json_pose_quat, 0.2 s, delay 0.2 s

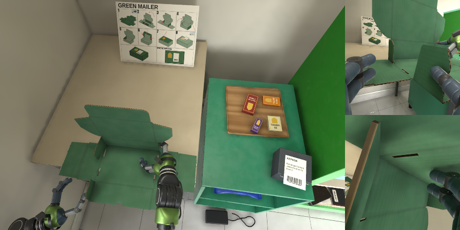R 660 -100 35, 54 63 -56, -83 49 -25, 79, tips 0 -51 145, 12 46 144, -12 44 147. L 478 167 41, 87 -46 18, -46 -89 0, 81, tips 0 51 146, 12 -47 147, -12 -47 147. Base. Camera 391 -256 859, 49 9 -87, 12 -99 -4
{"right": {"position": [0.660, -0.100, 0.035], "rotation": [0.451, -0.487, 0.737, 0.130], "gripper": 0.079, "thumb": [0.000, -0.051, 0.145], "index": [0.012, 0.046, 0.144], "middle": [-0.012, 0.044, 0.147]}, "left": {"position": [0.478, 0.167, 0.041], "rotation": [0.183, 0.623, -0.152, 0.745], "gripper": 0.081, "thumb": [0.000, 0.051, 0.146], "index": [0.012, -0.047, 0.147], "middle": [-0.012, -0.047, 0.147]}, "base": [0.000, 0.000, 0.000]}

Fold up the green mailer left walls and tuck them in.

{"right": {"position": [0.660, -0.100, 0.014], "rotation": [0.452, -0.496, 0.733, 0.109], "gripper": 0.080, "thumb": [0.000, -0.051, 0.146], "index": [0.012, 0.046, 0.147], "middle": [-0.012, 0.045, 0.147]}, "left": {"position": [0.475, 0.190, -0.017], "rotation": [0.168, 0.646, -0.148, 0.730], "gripper": 0.099, "thumb": [0.000, 0.063, 0.145], "index": [0.012, -0.054, 0.147], "middle": [-0.012, -0.054, 0.147]}}
